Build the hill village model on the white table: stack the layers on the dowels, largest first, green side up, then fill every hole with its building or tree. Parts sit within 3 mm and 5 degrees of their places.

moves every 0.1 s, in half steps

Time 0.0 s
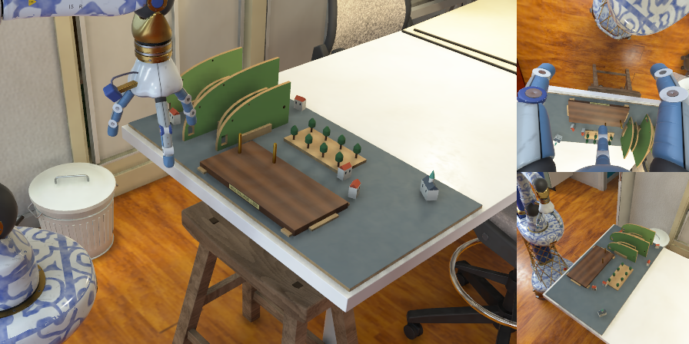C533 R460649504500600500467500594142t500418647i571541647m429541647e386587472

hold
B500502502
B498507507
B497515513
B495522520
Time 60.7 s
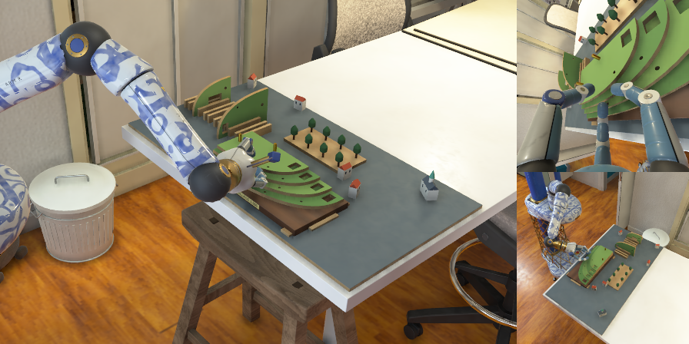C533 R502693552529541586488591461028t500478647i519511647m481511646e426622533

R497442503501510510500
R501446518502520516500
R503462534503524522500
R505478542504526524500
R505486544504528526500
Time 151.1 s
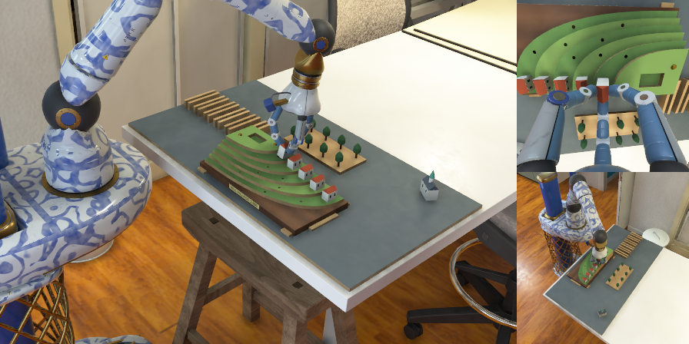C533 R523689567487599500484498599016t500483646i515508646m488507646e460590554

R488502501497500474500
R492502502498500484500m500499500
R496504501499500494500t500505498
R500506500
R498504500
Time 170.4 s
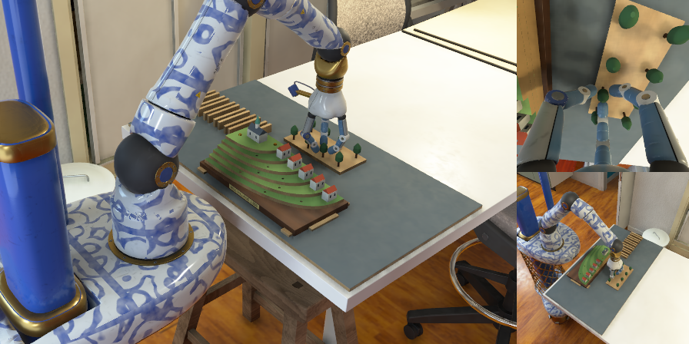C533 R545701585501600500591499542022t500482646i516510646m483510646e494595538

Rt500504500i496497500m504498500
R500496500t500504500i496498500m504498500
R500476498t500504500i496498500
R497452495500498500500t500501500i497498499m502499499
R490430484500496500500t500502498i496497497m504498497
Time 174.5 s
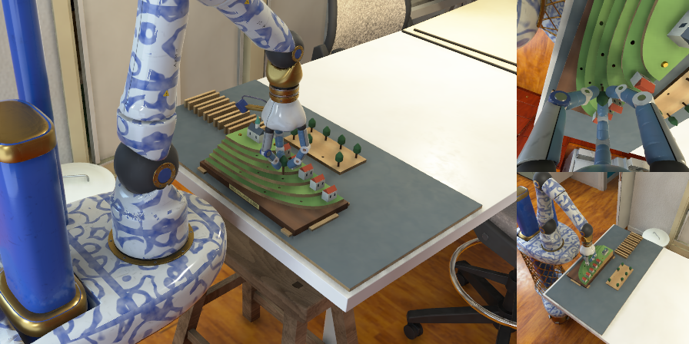C533 R519690550504600498576498564014t500485646i512507646m486508646e468577510

hold
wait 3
R500506498
R499514496502500500500
R501514498
R504510499
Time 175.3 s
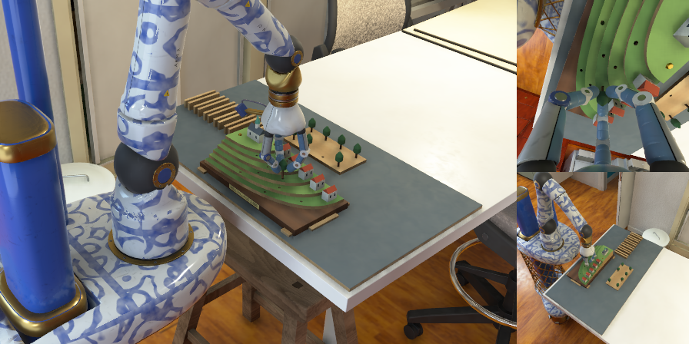C533 R519692550504600499576497564014t500485646i512507646m486508646e469577511

R502506500
R500504500
R498502500
R500502500i498499499m503497498
hold
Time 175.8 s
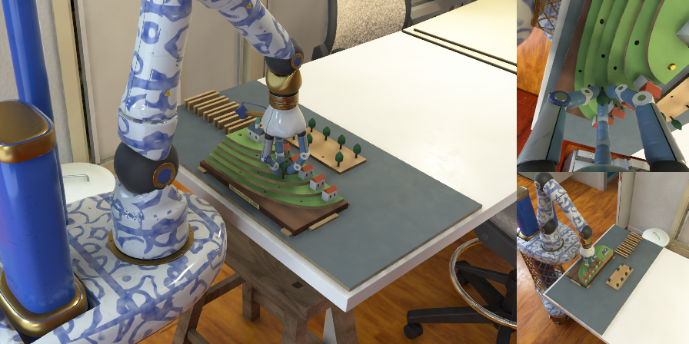C533 R519693550505600499576497564014t500485646i512507646m486508646e470577511

hold
hold
R500502500t500501500i499499500m502499500
R500506500t500501500i499500500m500500501
Rt500499500i501501500m499500500
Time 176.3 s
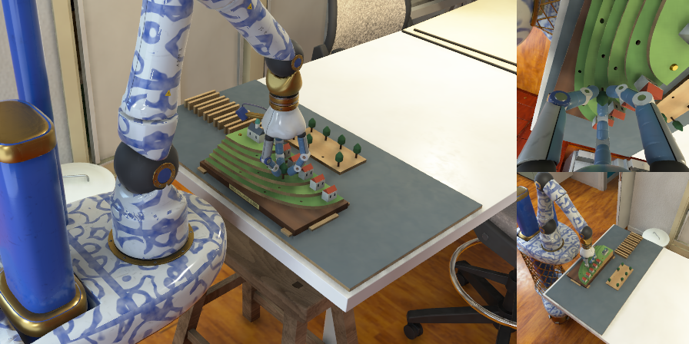C533 R519694550505600499576497564016t500484646i513507646m485508647e470577512

R500502500t500498500i502501500m499501500
Rt500497500m498501499
Rt500497500i503501500m497502500
R500492500t500497500i504502500m498501500
R500482500i504502500
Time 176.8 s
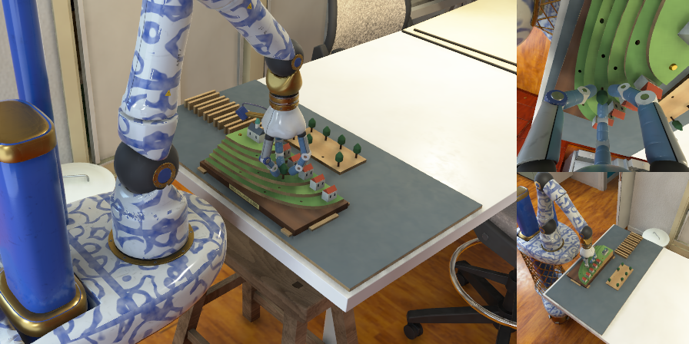C533 R519693550505600499576497564023t500480646i516509646m482510646e470577511

R503464503t500498500i503502500m499501500
R511448510500498502500
R531442523500496502500
R554448540500494502500
R572468556499492502500
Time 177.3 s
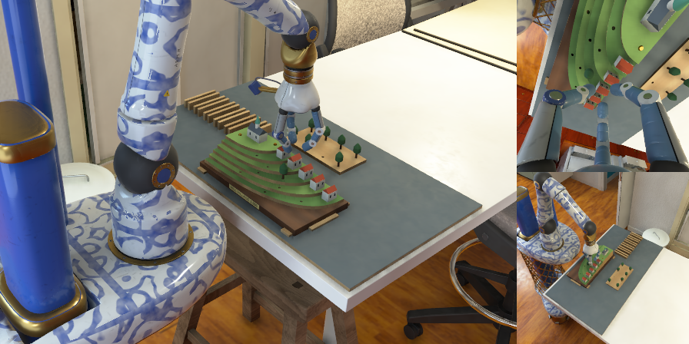C533 R528680556503600499574498567026t500479646i519510646m481511646e469577511

R580490564500492502500
R583514566500490502500
R580530562500490502500
R572544554502492501500
R559550545502494500500
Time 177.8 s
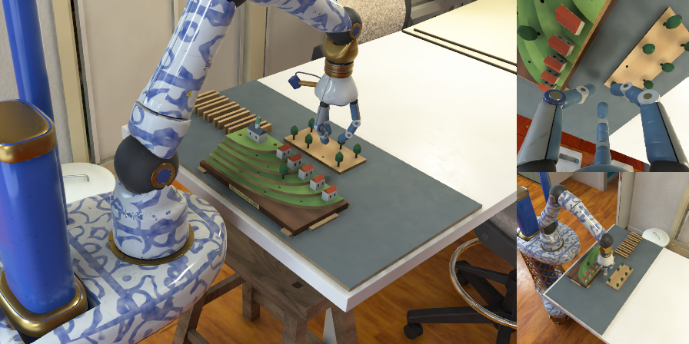C533 R548686571500600499569500573027t500479646i519510646m481511646e488586526

R539546533502496500500
R524538523502496500500
R513522511
R505510503
hold
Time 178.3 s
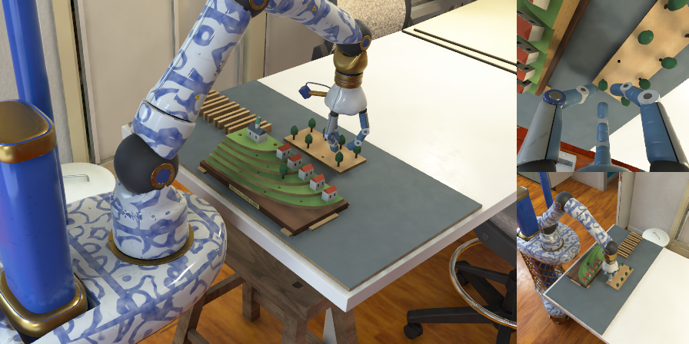C533 R553693575500600500567500574027t500479646i519510646m481511646e496593532

hold
hold
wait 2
R500516500t500497500i502502500m498501500
R500532500
R500538500
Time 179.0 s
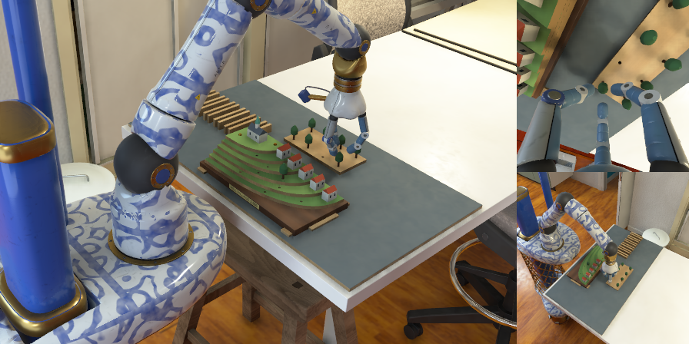C533 R553696576501600500567500574030t500477646i520512646m480511646e497593532

R500532500
R500518500
hold
hold
hold
Rt500504500i496498500m504498500
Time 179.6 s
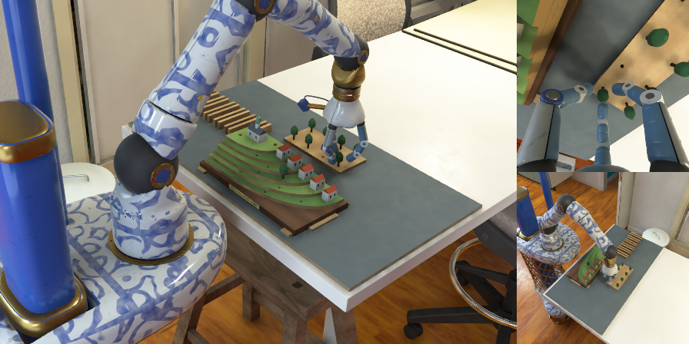C533 R553700576501600500567500574032t500476646i521512646m480512646e498595533

hold
Rt500504500i496497500
Rt500504500i496497500m504498500
Rt500504500i496497500m504498500
Rt500504500i496498500m504498500
